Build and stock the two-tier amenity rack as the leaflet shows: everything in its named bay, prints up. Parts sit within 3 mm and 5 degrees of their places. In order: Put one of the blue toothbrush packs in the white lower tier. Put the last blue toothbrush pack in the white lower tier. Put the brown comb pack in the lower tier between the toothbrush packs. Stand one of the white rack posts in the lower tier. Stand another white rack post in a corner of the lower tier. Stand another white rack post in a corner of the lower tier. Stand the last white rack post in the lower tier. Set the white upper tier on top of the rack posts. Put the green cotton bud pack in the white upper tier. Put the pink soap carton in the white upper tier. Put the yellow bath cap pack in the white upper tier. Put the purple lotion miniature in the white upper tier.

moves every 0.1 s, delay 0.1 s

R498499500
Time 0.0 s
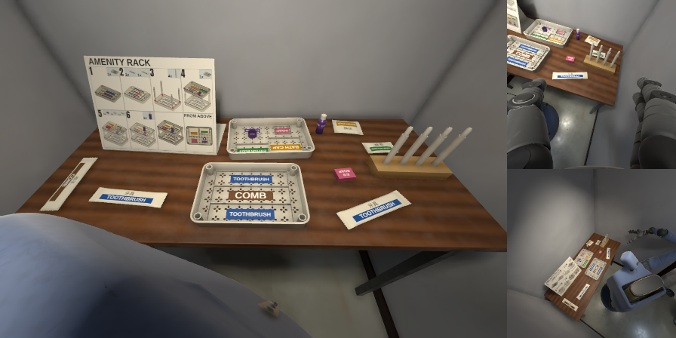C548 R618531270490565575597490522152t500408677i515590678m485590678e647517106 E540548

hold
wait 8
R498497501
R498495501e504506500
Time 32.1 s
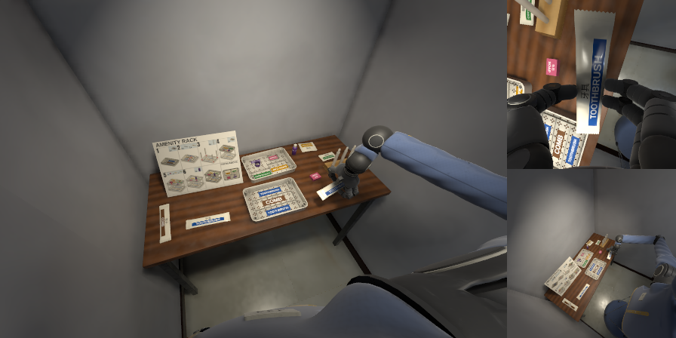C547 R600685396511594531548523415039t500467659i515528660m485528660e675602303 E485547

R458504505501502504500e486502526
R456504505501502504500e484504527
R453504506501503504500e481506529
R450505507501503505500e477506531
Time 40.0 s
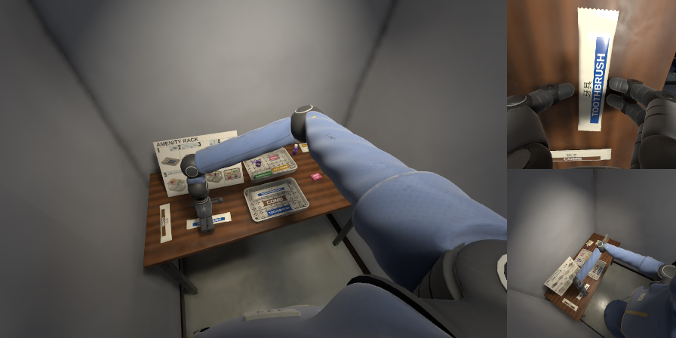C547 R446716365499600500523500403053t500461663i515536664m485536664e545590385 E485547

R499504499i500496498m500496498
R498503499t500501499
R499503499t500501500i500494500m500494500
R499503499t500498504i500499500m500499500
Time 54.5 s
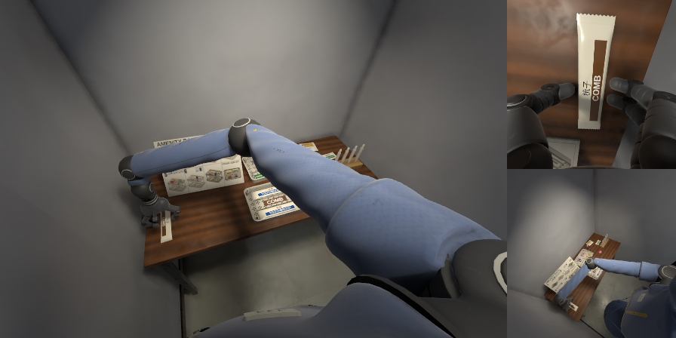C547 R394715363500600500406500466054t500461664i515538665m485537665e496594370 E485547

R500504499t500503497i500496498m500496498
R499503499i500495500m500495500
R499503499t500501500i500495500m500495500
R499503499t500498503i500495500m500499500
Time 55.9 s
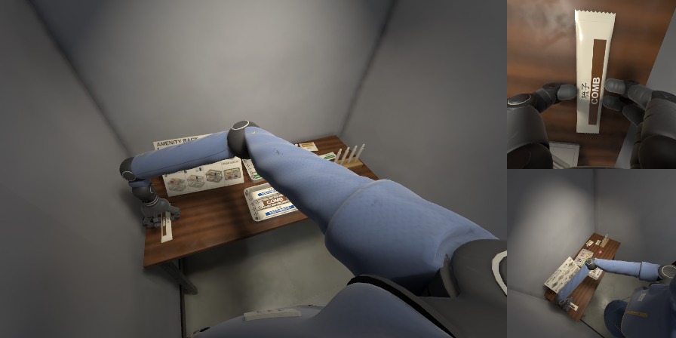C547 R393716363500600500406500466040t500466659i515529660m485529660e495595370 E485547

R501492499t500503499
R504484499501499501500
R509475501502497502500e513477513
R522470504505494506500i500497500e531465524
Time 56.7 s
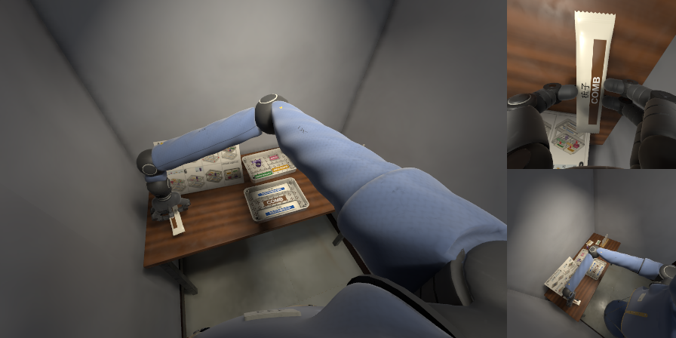C547 R409700367485598514413494451039t500467659i515528660m485528660e516580382 E485547

R554487509511485504500e568495512
R552491509509484499500e557488509
R552493510508483495500e548482507
R552495511507482493500e545481505
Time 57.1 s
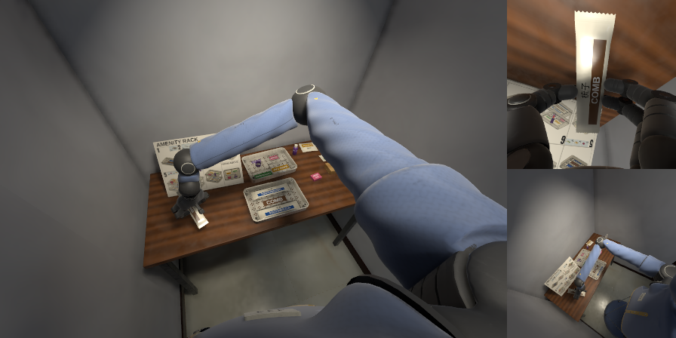C547 R431695371476594525427499432039t500467659i515528660m485528660e543576388 E485547

R554497511506482492500e545482503
R554498511505481492500e546482501
R554499511505481491500
R554500511506481491500
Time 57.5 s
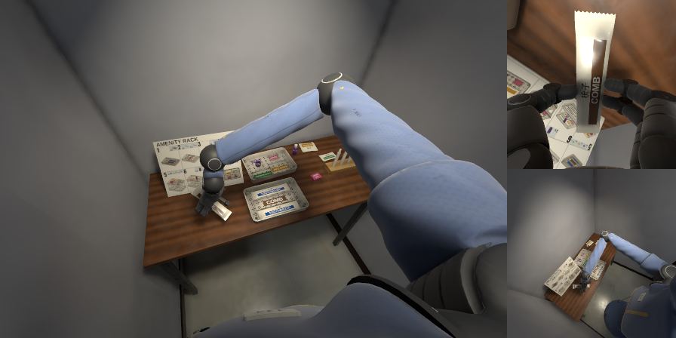C547 R451694376478594526445510417039t500467659i515528660m485528660e562567390 E485547

R552501510505482491500
R553503510505482490500e541487495
R552503511505482490500e541487494
R552503511504482491500e542488490
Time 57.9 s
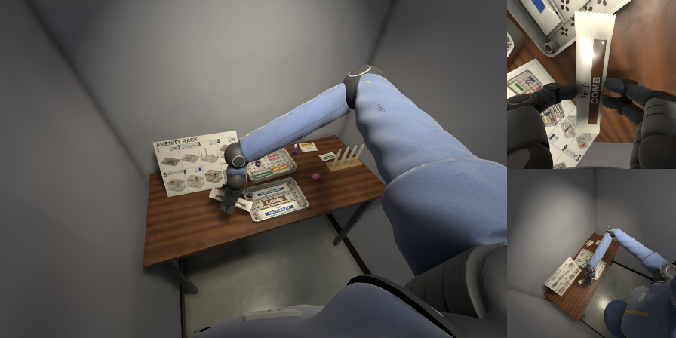C547 R476696382483594529475524406039t500467659i515528660m485528660e579562388 E485547

R553505511502483491500e544490489
R553505512499483490500e543489490
R553506512495484489500e537488490
R551506512490485489500
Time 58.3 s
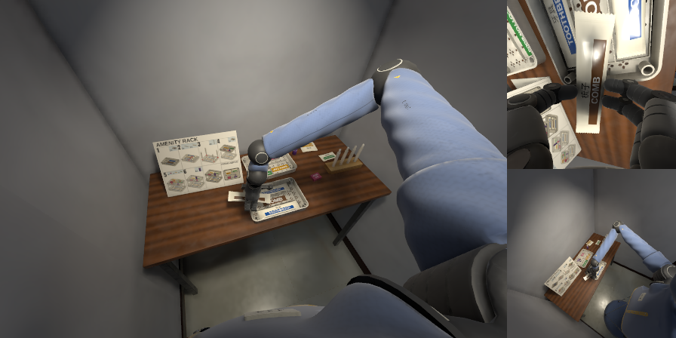C547 R498698387489596526503526404039t500467659i515528660m485528660e596557384 E485547

R551507513486486490500e533497488
R549508512486487492500
R545508511488490494500e530507488
R534506508492493496500e525512489
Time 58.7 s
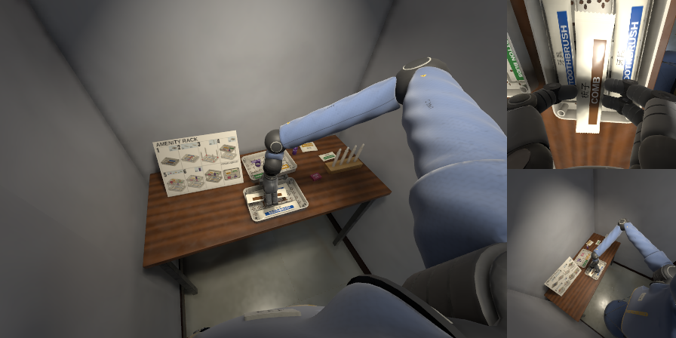C547 R520702392497600507525507403039t500467659i515528660m485528660e610554379 E485547

R523504504495496498500e518513491
R511502502498498499500
hold
R499499499
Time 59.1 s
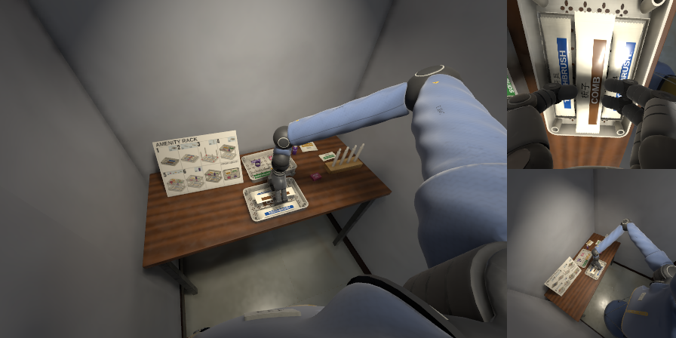C547 R528703394499600500530500405039t500467659i515528660m485528660e617558376 E485547

hold
hold
hold
hold
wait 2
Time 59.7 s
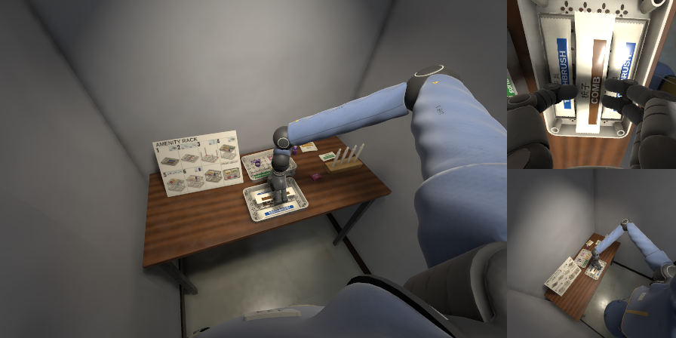C547 R528703394500600500530500405039t500467659i515528660m485528660e617558376 E485547

hold
hold
R499498499
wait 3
R499505498501499500500
R499512498
R500515498501499500500
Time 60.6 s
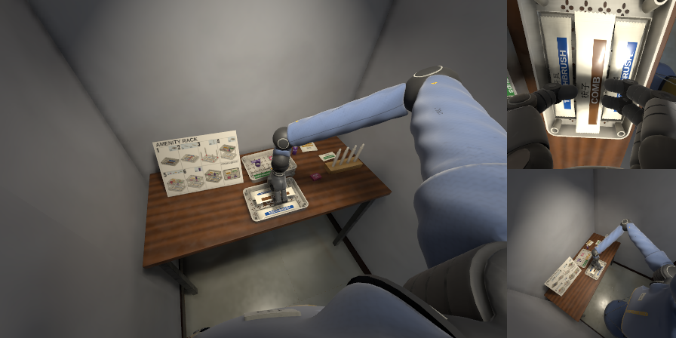C547 R528705394500600501531501405039t500467659i515528660m485528660e617558376 E485547

R499513499t500503498i500497499m500498500
R499511499
R499510499t500502499m500499500
Rt500501500i500499500
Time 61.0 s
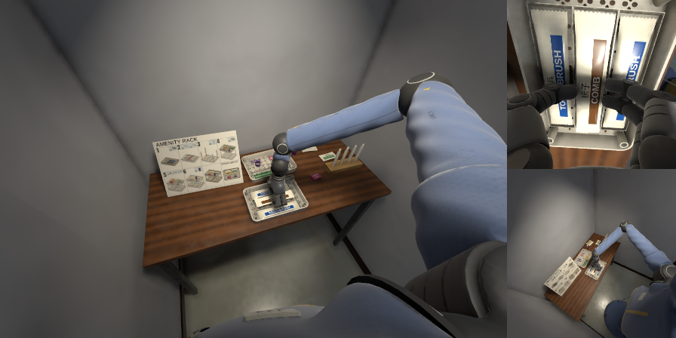C547 R528711394500600501531501405039t500467658i515528660m485528660e616562376 E485547

Rt500499501i500501500m500501500
Rt500498500i500502500m500503500
Rt500496500i500504500m500504500
Rt500495502i500505500m500505500
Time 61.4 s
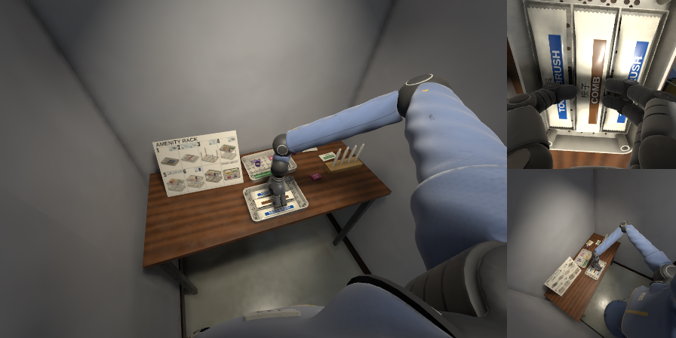C547 R528712394500600501531501405041t500466659i515529660m485529660e616563376 E485547

Rt500497501i500506501m500505501
Rt500499501
Rt500501500
hold
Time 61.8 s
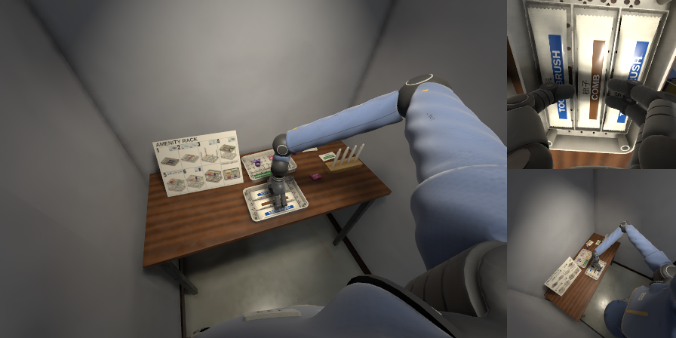C547 R528712394499600501531501405050t500462660i515535661m485534661e616563376 E485547

hold
R500497499
hold
R499498499
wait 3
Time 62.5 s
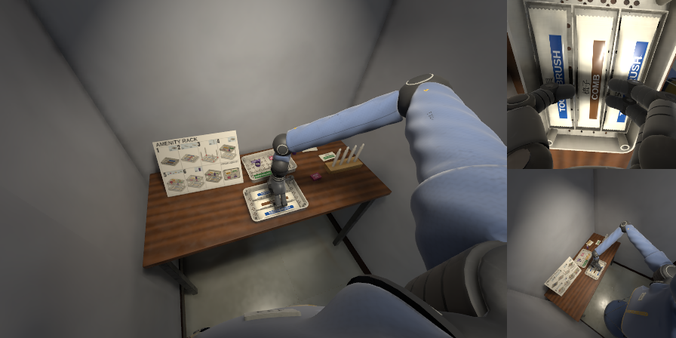C547 R528712394499600501531501405050t500463660i515535661m485535661e616563376 E485547

hold
R500492498
R500485498
R499478499500499500500e506488498
R499474498500497500500e503483499
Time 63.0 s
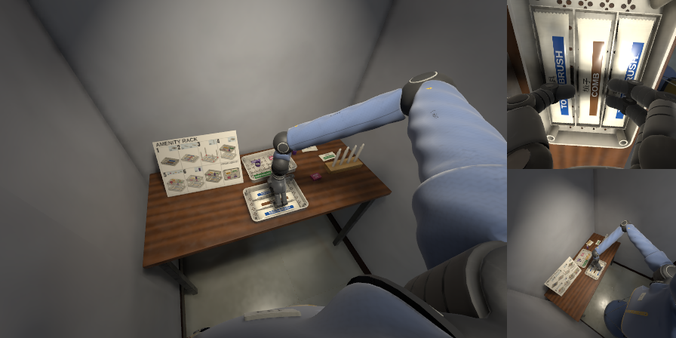C547 R528708394499600501531501405050t500463660i515535661m485535661e617562376 E485547

R499470499500490500500e505481498
R499471499499484499500e504483499
R499475499499485499500e502486499
R499483499500490499500e500490500
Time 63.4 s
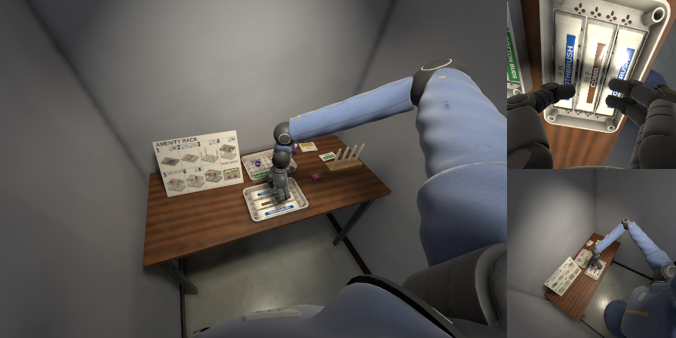C547 R528697394499600501546501411050t500463660i515535661m485535661e618554375 E485547

R500491499500495500500e501496501
hold
hold
hold
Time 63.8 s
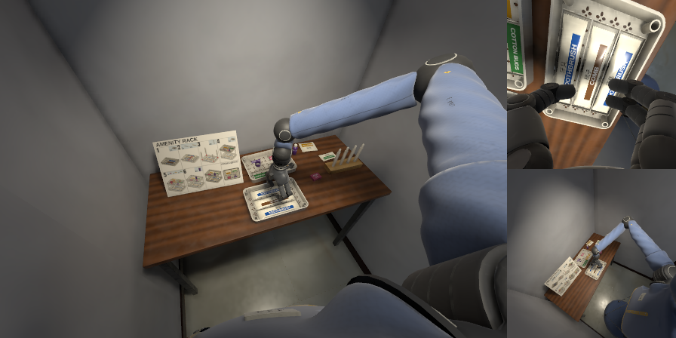C547 R528694394500600500552501414050t500463660i515535661m485535661e619551375 E485547

Ri500500501m500501501
Rt500494506i500507506m500507506
Rt500480515i500524516m500524516
Rt500461518i500537517m500537517
Rt500457511i500541511m500542511
